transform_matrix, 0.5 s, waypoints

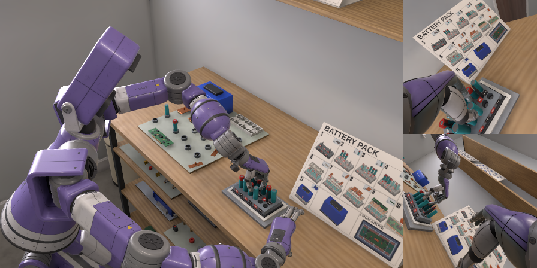R 657 -246 151, 56 48 -68, 21 71 68, 96, tips 15 -12 123, 21 106 124, 4 106 125, -13 107 122. L 610 24 88, -2 0 -100, -99 -14 2, 10, tips 15 -28 125, 15 -62 126, 7 -45 64, -10 -42 57. Base. Camera 367 -1087 1105, 4 82 -57, 100 -8 -3
right matrix: -0.801 0.210 0.561 0.657 0.521 0.706 0.480 -0.246 -0.295 0.676 -0.675 0.151; gripper: 0.096; thumb: 0.015 -0.012 0.123; index: 0.021 0.106 0.124; middle: 0.004 0.106 0.125; ring: -0.013 0.107 0.122
left matrix: 0.143 -0.989 -0.022 0.610 -0.990 -0.143 0.002 0.024 -0.005 0.021 -1.000 0.088; gripper: 0.010; thumb: 0.015 -0.028 0.125; index: 0.015 -0.062 0.126; middle: 0.007 -0.045 0.064; ring: -0.010 -0.042 0.057
base: 0.000 0.000 0.000

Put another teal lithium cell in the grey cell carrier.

right matrix: -0.801 0.210 0.561 0.657 0.521 0.706 0.480 -0.246 -0.295 0.677 -0.675 0.151
left matrix: 0.186 -0.982 -0.020 0.588 -0.983 -0.186 0.001 0.065 -0.004 0.020 -1.000 0.123; gripper: 0.015; thumb: 0.015 -0.025 0.125; index: 0.016 -0.068 0.126; middle: 0.007 -0.042 0.071; ring: -0.010 -0.040 0.065
